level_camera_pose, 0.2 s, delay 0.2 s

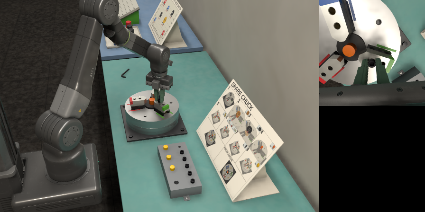R -3 896 1298, 0 100 0, 91 0 -42, 15. Base. Camera 1051, 0 59 81, 100 0 0
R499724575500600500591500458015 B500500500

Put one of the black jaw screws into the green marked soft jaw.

R499725575500600500558500419000
